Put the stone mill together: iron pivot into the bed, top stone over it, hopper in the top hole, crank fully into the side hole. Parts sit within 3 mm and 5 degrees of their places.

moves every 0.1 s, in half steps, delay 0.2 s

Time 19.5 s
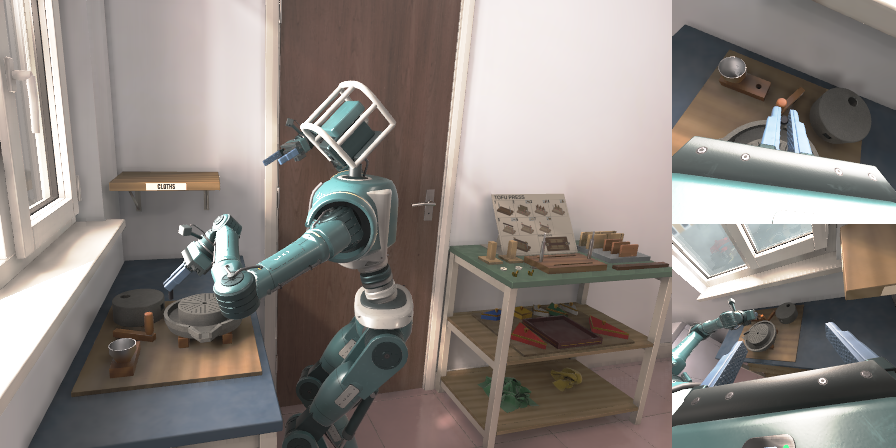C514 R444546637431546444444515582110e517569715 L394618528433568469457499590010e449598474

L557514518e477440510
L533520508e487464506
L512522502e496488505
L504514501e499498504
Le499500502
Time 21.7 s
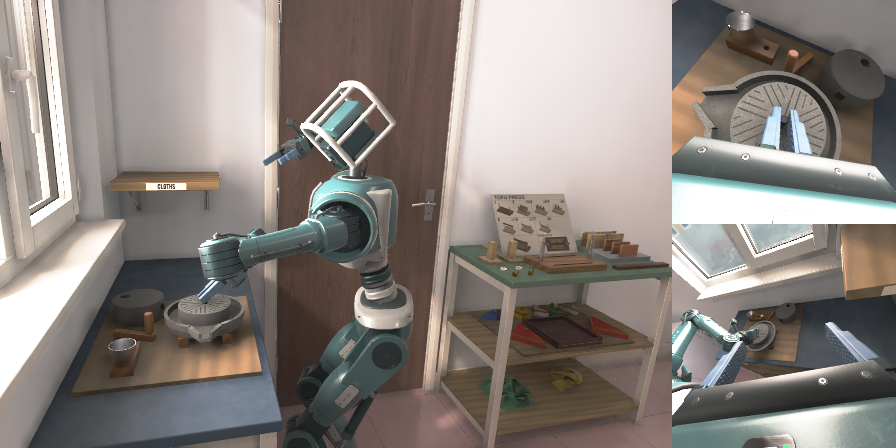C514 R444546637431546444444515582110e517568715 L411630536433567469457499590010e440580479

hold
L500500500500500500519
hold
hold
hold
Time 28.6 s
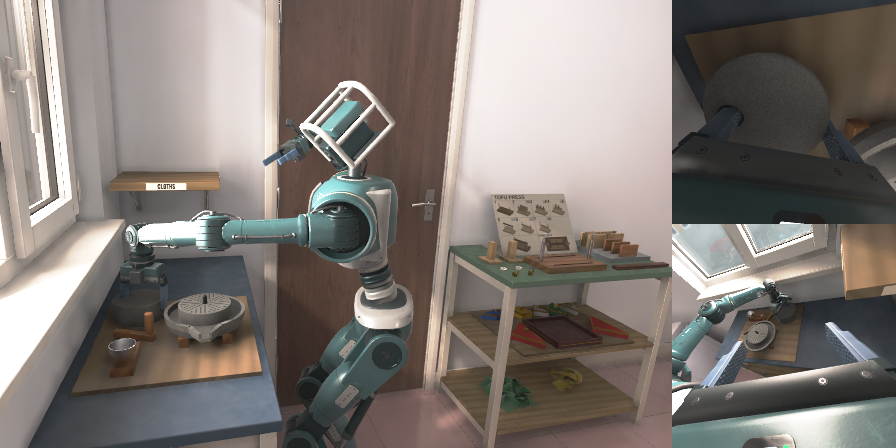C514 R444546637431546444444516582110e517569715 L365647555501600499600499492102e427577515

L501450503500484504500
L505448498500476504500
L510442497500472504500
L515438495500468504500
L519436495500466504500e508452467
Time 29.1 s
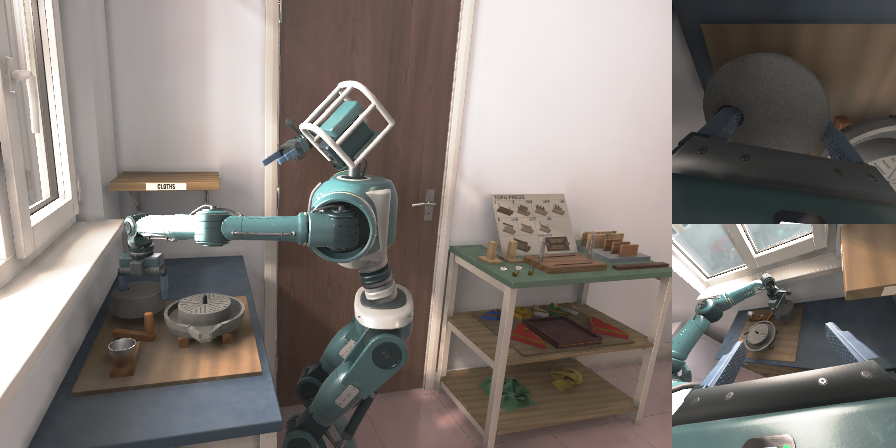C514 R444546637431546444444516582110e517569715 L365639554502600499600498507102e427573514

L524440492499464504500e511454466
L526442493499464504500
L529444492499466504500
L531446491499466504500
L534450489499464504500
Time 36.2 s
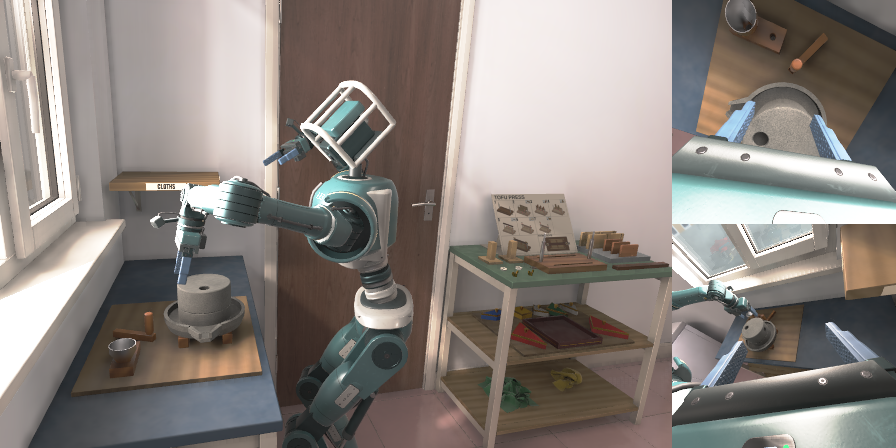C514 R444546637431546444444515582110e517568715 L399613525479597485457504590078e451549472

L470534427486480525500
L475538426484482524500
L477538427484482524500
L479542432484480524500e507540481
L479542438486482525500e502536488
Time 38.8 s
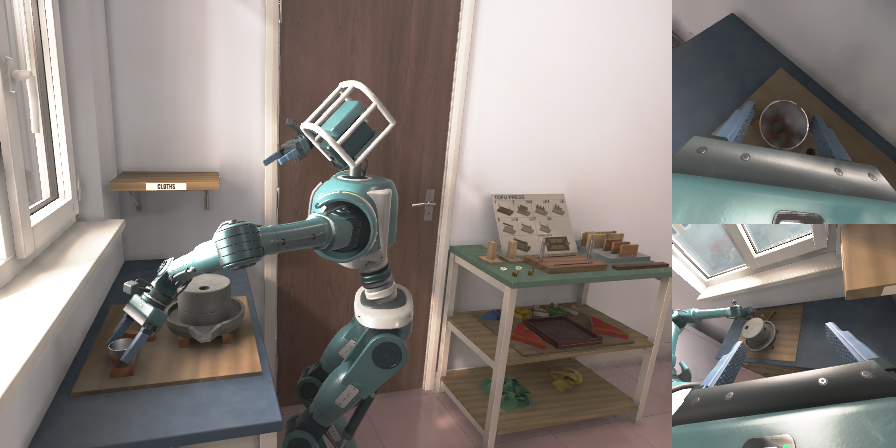C514 R444546637431546444444515582110e517568714 L377643484453574452429500570078e453569465

L500500500500500500460
L500500500500500500460
L500500500500500500460
L500500500500500500490
L500500500500500500490
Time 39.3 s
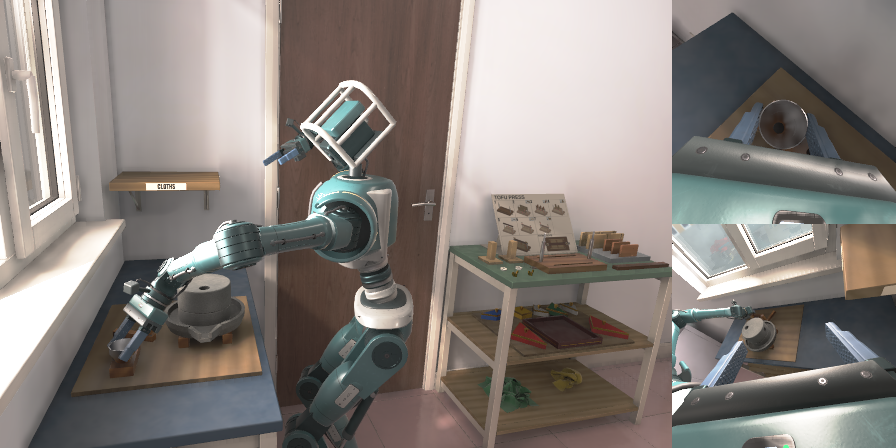C514 R444546637431546444444515582110e517568714 L377643484453574452429500570057e453569465

L500500500500500500490
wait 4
L500486500
L500472500
L499462502
L501460503e508482495
L509448510e511476494
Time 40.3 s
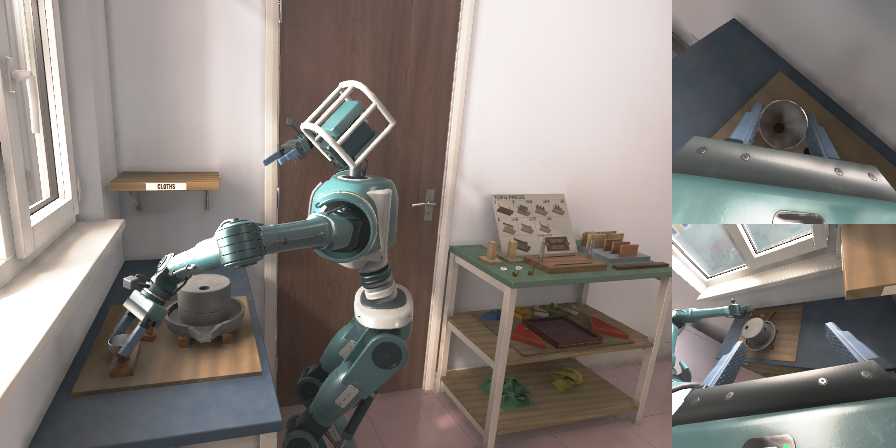C514 R444546637431546444444515582110e517568714 L377639484453574452429500570057e454568464

L518436520e514474492
L532428534e513472494
L543426549e509468499
L551428558
L554436561
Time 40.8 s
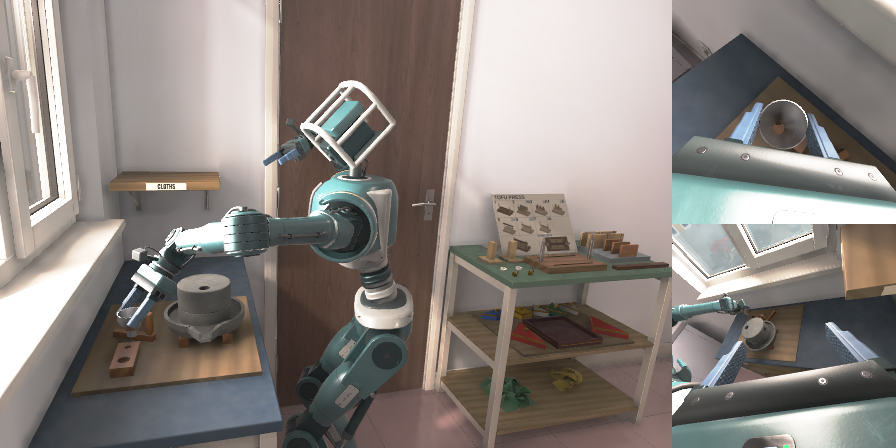C514 R444546637431546444444515582110e517568715 L383623490452574452429500571057e457562463

L557440565
L560444566
L562450569
L561456570
L563464571e476450546
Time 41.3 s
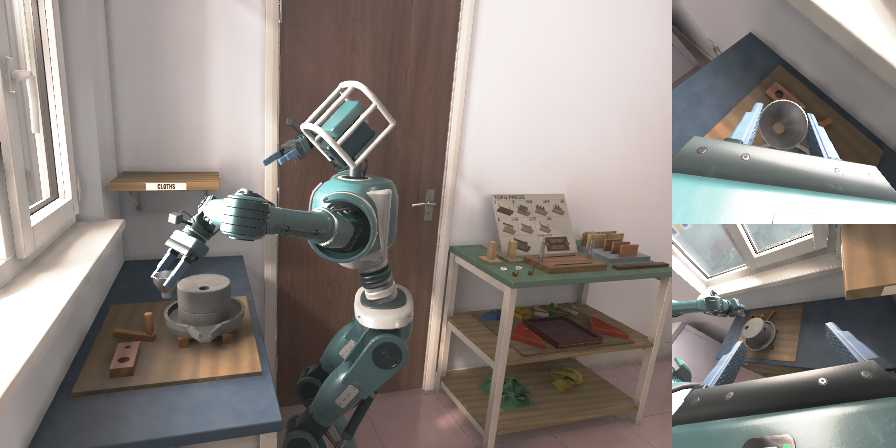C514 R444546637431546444444515582110e517569715 L398606507452574452429500571057e456554465

L561480570e479432554
L548508555e482444553
L528532532e479478537
L512536513
L504528506
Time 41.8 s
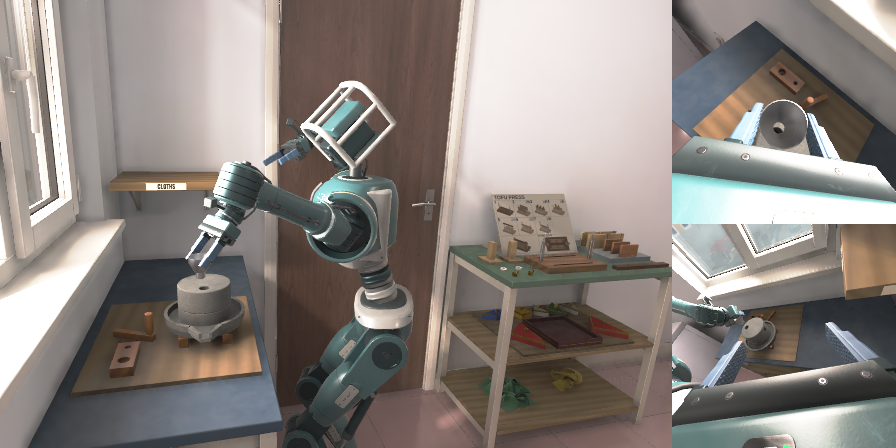C514 R444546637431546444444515582110e517569715 L413602524452573452429500570057e450541477

L502514501
L500504500
hold
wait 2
L500502500
L498506499
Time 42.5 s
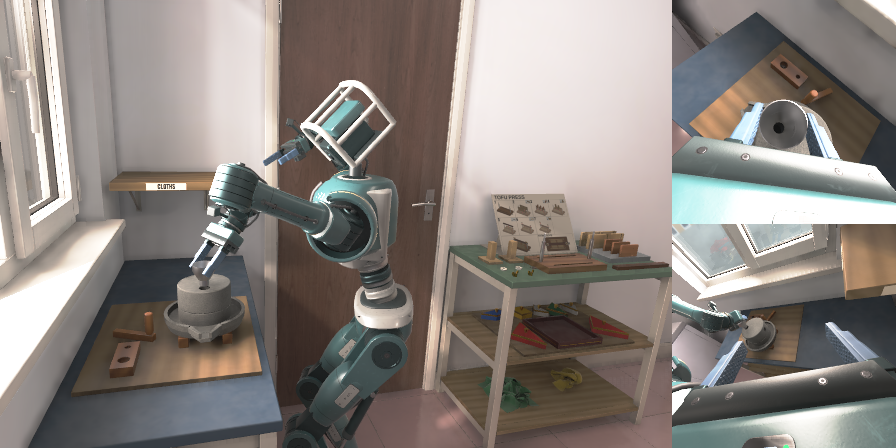C514 R444546637431546444444515582110e517568714 L414607525453574452429500570057e447542480

L498510499
L500512500
L502516501
L500520500
L500518500
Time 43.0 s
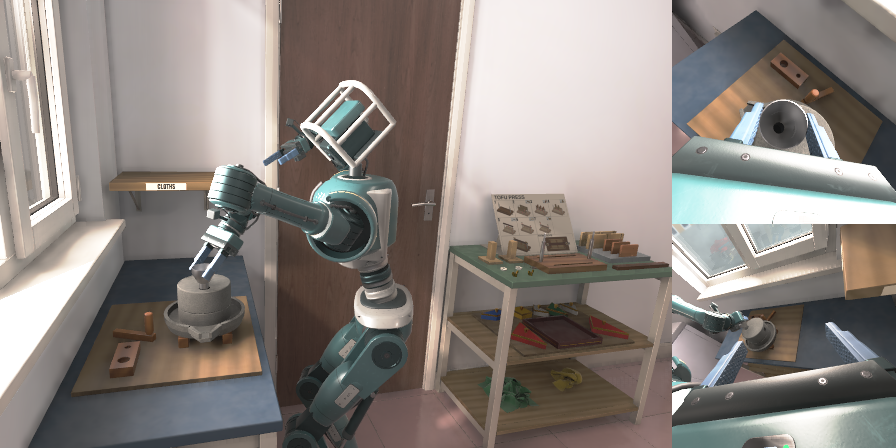C514 R444546637431546444444515582110e517568714 L414609525453574452429500570057e447543480

L500514500
L500508500
L500504500
L500502500
hold
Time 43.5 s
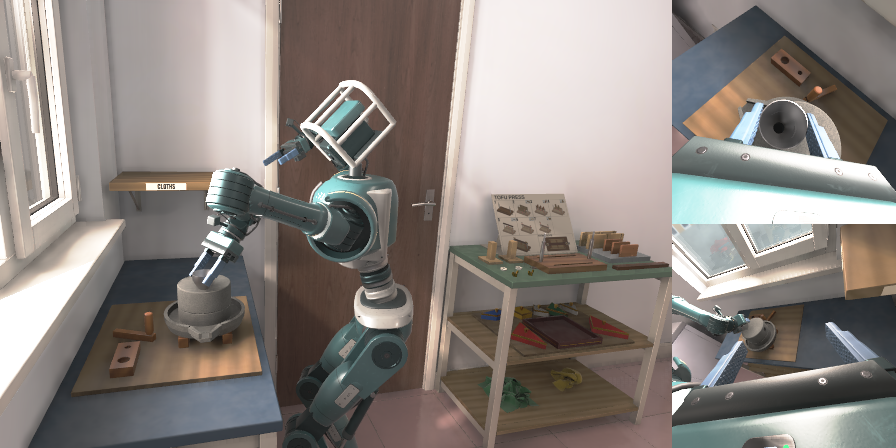C514 R444546637431546444444515582110e517568714 L414613525453574452429500570057e445545481

hold
L500500500500500500521
hold
hold
hold
L502498501
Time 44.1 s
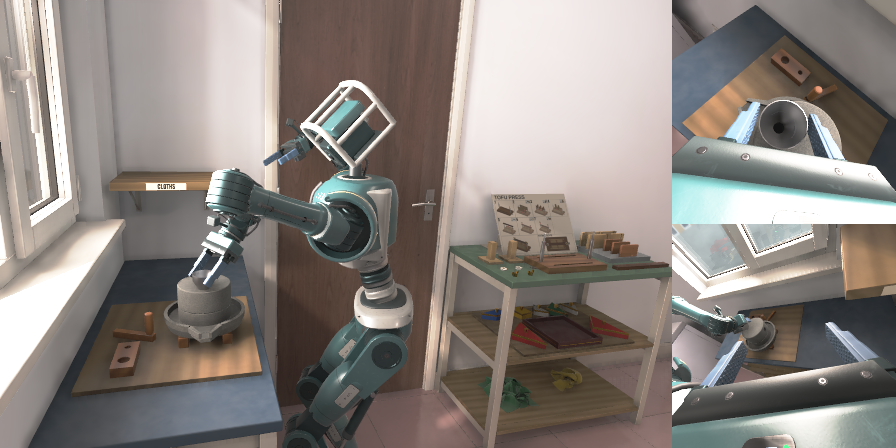C514 R444546637431546444444515582110e517568714 L414613525453574452429500570070e445545481

L508488507
L514478514
L518472520
L518470520
L517472517e504474517
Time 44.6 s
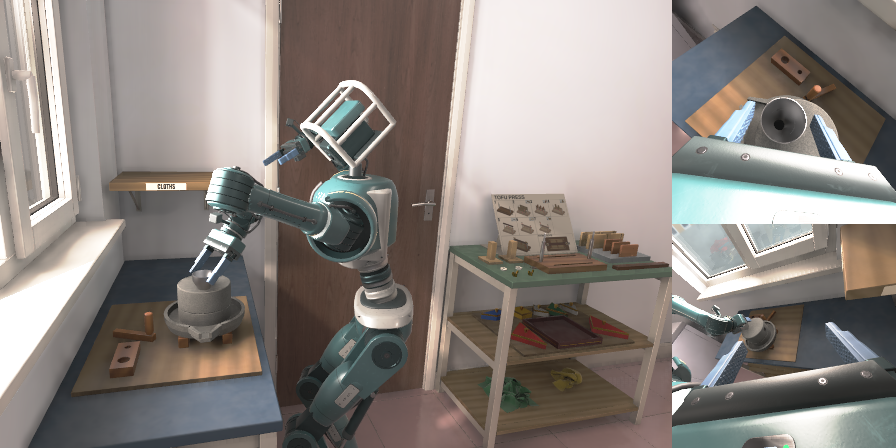C514 R444546637431546444444515582110e517568714 L415610526453574452429500570078e445544482

L516476515e508468518
L509486510e506478513
hold
hold
hold
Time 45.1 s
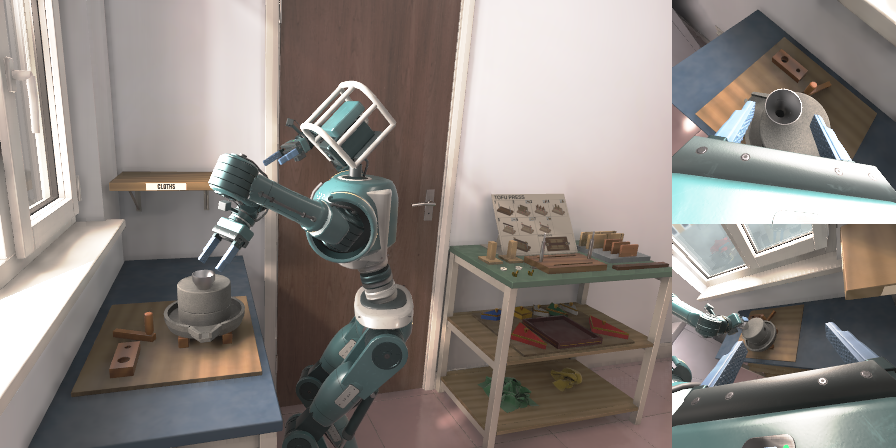C514 R444546637431546444444515582110e516569715 L419604530452574452429500570078e446537486

L496488500500510500460
L487478501500520500460
L469484492501530503462
L451498483501538503500
L445510475501544503500
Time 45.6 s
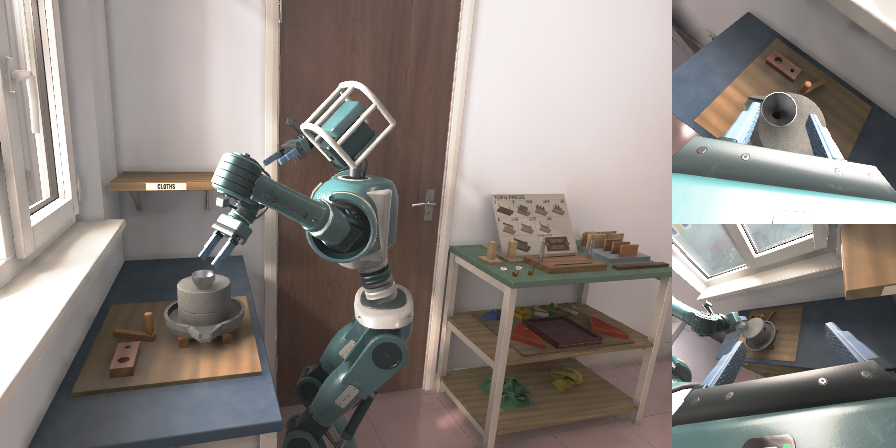C514 R444546637431546444444515582110e516569715 L417601530448574457436500577060e448537483

L444516472501548503500e553542424
L449520472501550503500e561546425
L452522473501550503500
L457526473501550503500
L461528474499550502500e562570445
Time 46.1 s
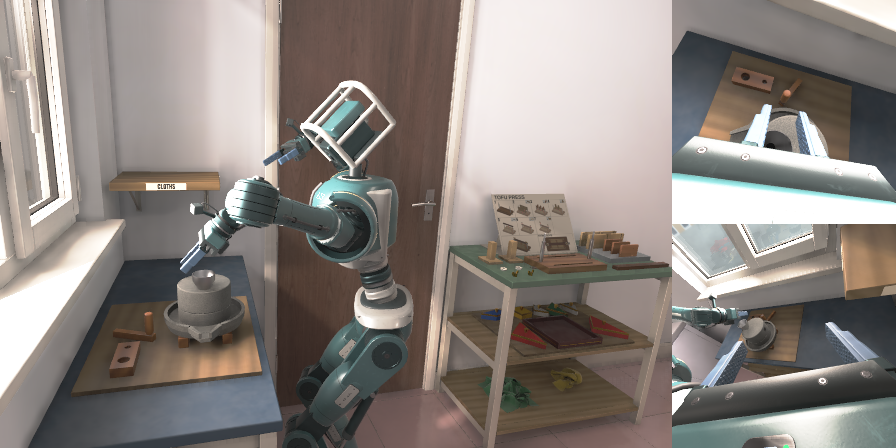C514 R444546637431546444444515582110e517568715 L403605524434573484475498597036e460547464

L465526474499550502500
L467526474501550503500
L470526478500552504500
L473528477500550504500
L474528477501548503500
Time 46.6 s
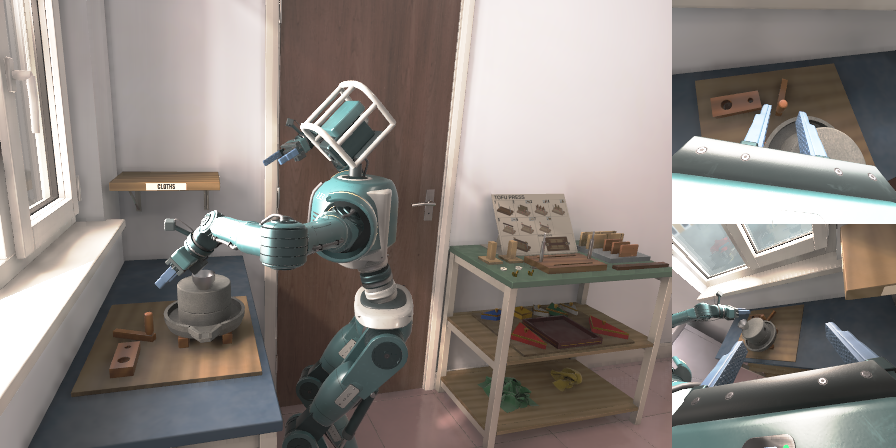C514 R444546637431546444444515582110e517568715 L393612517433572517521497598036e477563451

L477528481501548503500
L479528481500548504500e496514500
L481528482499548504500e487520501
L482532485499550502500e474518507
L485534488501552503500
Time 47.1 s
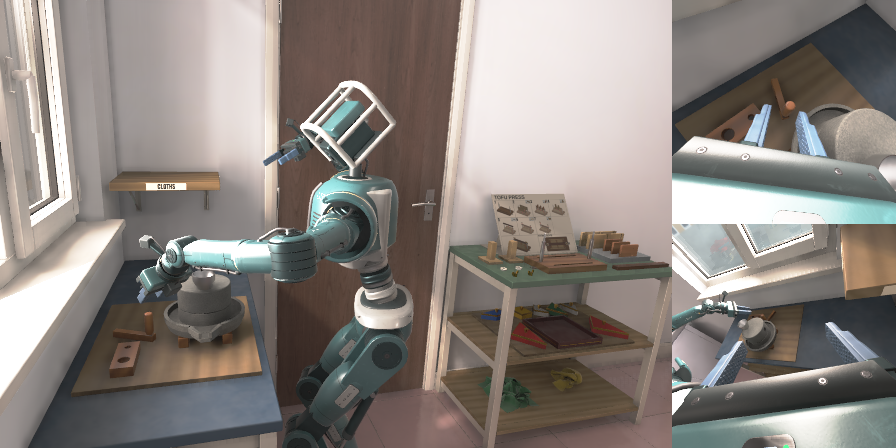C514 R444546637431546444444515582110e517569715 L386620511445570545562497579036e481568449

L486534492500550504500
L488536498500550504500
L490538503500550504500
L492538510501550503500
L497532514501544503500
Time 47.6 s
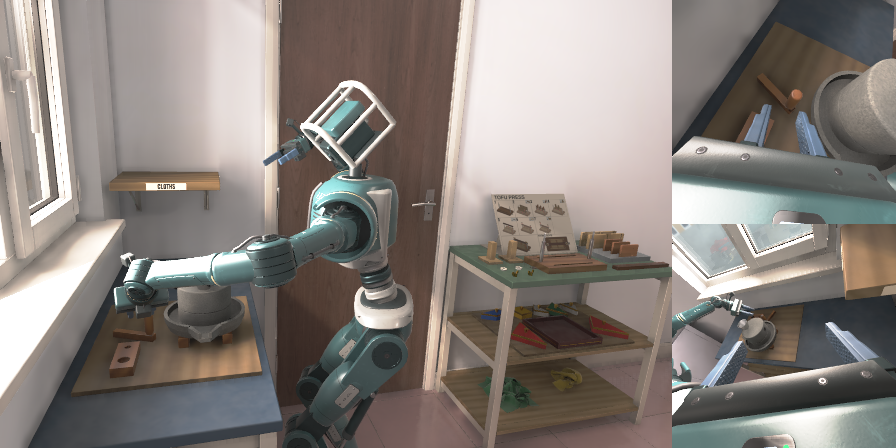C514 R444546637431546444444515582110e517568715 L382630508470569566591498542036e471572453

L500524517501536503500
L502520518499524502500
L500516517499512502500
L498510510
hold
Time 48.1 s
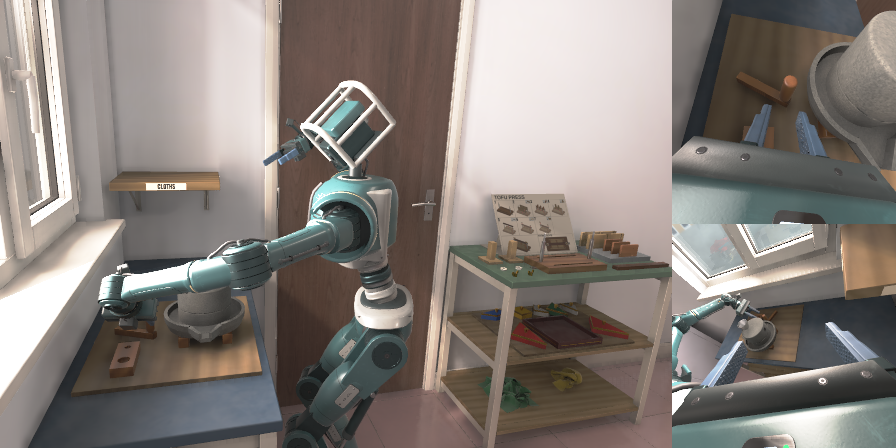C514 R444546637431546444444515582110e517568715 L382637512492568573599500511036e457577461

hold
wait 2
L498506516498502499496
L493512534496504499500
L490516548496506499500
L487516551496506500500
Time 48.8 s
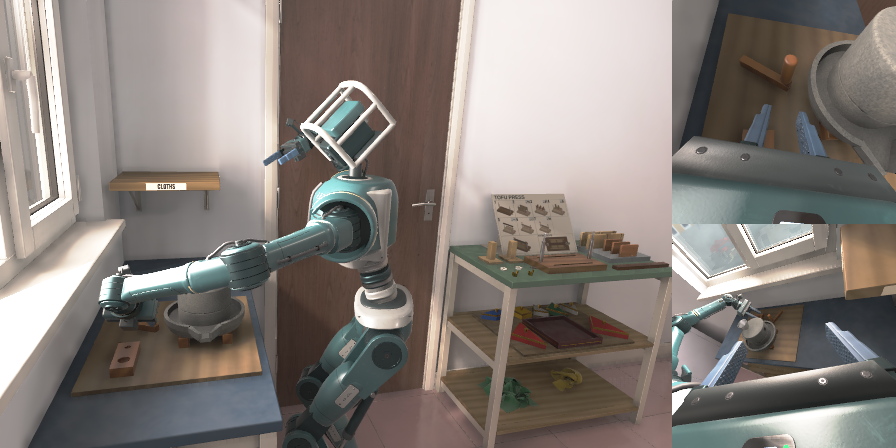C514 R444546637431546444444515582110e517568715 L381639514493569572600500509035e456578462

L487518555496506500500e470500529
L490520554496504500500e470498529
L492518542496504500500
L497516531
L500514523498502499500
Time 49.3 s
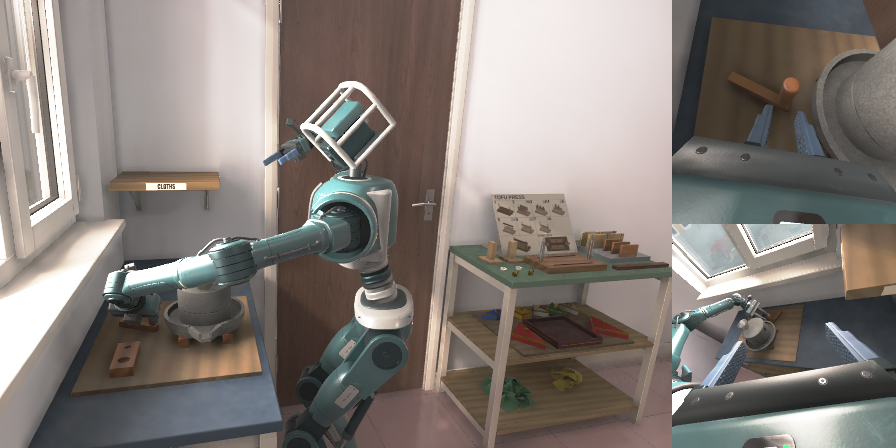C514 R444546637431546444444516582110e516569715 L379644528497571570600500504032e448579470

L501512520
L499510519
L500510517
L500506511
hold
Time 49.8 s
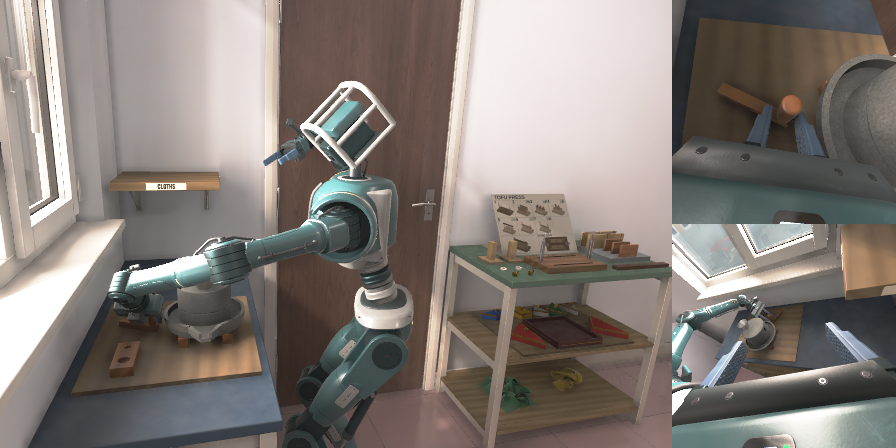C514 R444546637431546444444515582110e516569715 L378647535499573569600500502032e445580473

hold
L500500500500500500468
hold
hold
hold
hold
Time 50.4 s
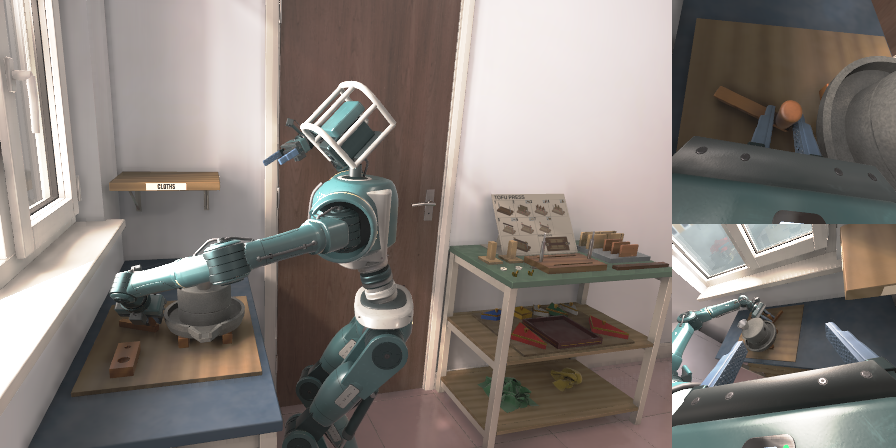C514 R444546637431546444444515582110e516569715 L378648537499573569600500502022e445581474

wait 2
Le503508499
Le506518496
Re500500500 L501496498500498500500
L498480499500494500500
L493460506500488500500
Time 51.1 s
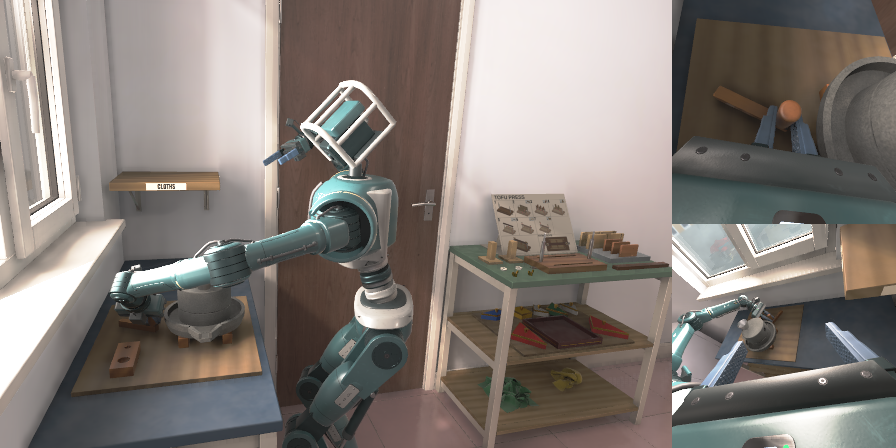C514 R444546637431546444444515582110e517569715 L378648537498573569600500502020e445583474

L485446518500476500500
L473436532500464500500
L471438549500456500500
L476444563499452502500
L488458566500452500500
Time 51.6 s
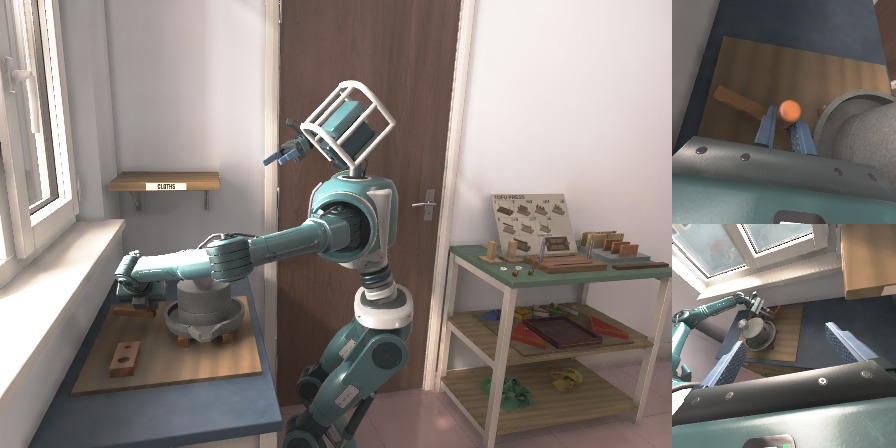C514 R444546637431546444444515582110e517568715 L375637540486573567598500520020e447576471

L496468561500454500500
L502480550502462501500
L507486539502468501500e488432538
L509490531501472498500
L511490528501474498500e488442547
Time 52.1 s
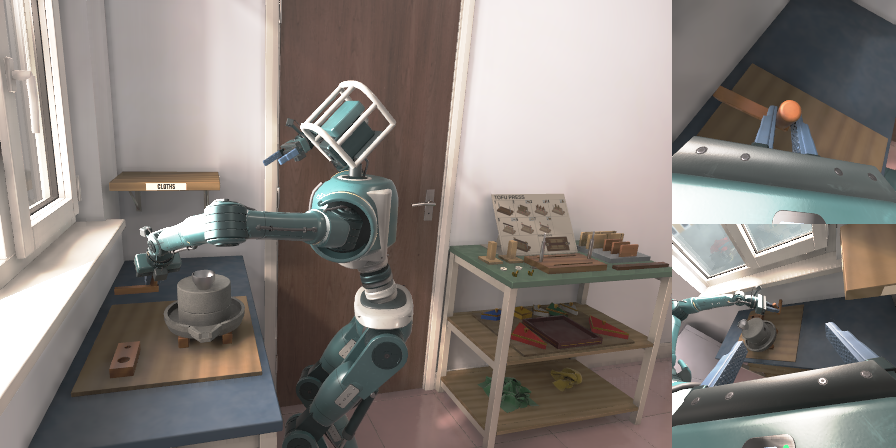C514 R444546637431546444444515582110e517568715 L372626556459573556582501558020e444559476

L513492528501472498500e491458541
L515494529500470500500e489486528
L513494528500470500500e487508517
L516494532500464500500e481516521
L522492538500456500500e475514538
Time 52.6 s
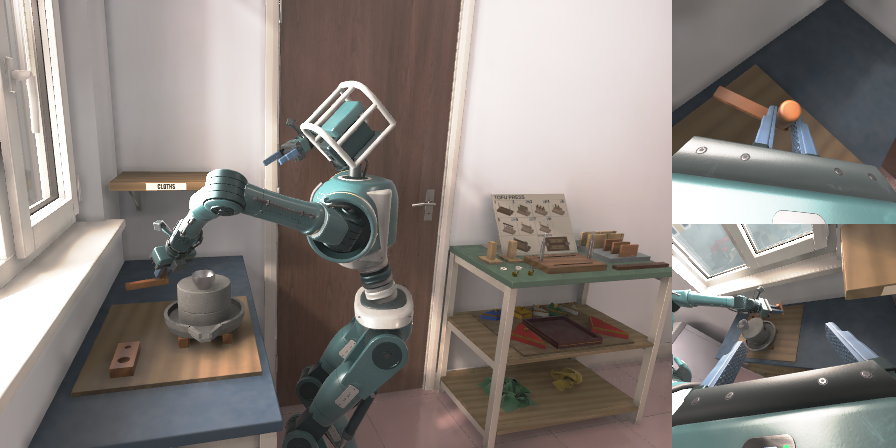C514 R444546637431546444444515582110e516569715 L375624564447573543564501577020e441546487

L527492542502450501500e472508556
L532494540502448501500e473500571
L533494536500448500500
L534494534500448500500
L535496531500448500500
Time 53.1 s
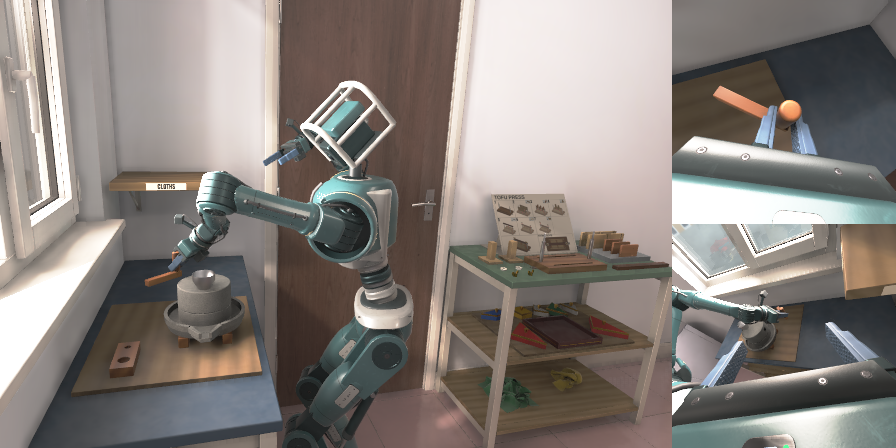C514 R444546637431546444444515582110e516569715 L381622575434572519528501596020e435549499

L536496529498448499500
L538496525498450499500e493502590
L542496520500450500500e499502585
L541496509499454502500
L534498494500460500500
